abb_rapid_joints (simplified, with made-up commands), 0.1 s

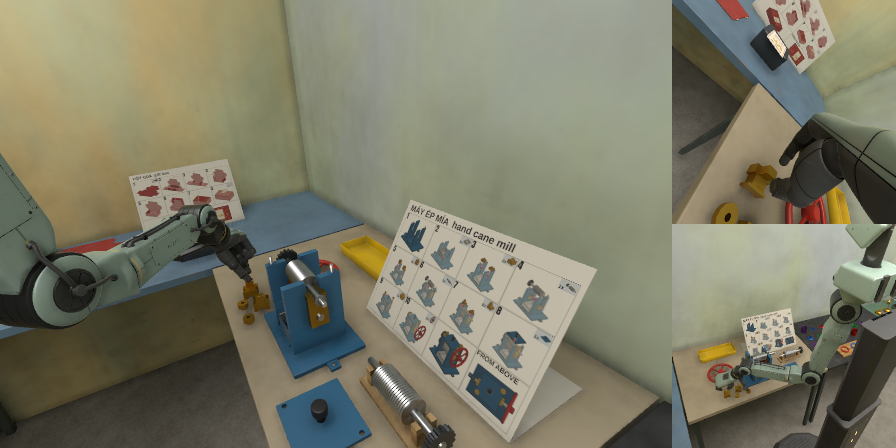R joints -45 4 86 -2 -48 -29, 470 378 71, 32 -13 -94, 38 93 0, 12, tips 20 34 149, 21 78 150, 8 52 87, -13 48 79. Torso joints 821. Base. Camera 261 -510 553, 47 79 -38, 83 -54 -10
MoveAbsJ [-45.0,3.8,85.9,-1.7,-48.3,-28.9], v10, fine, tool0;
g_MoveTo 11.9;
Set_thumb [19.6,34.3,149.1];
Set_index [20.5,78.2,150.4];
Set_middle [7.9,52.4,87.3];
Set_ring [-13.3,48.2,79.3];
Set_torso [821.3];
Set_base [0.0,0.0,0.0];

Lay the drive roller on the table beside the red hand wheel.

g_MoveTo 47.2;
Set_thumb [19.1,7.0,151.2];
Set_index [23.0,106.3,152.6];
Set_middle [6.0,70.8,128.2];
Set_ring [-13.3,48.0,79.7];
Set_base [-0.1,0.0,0.0];
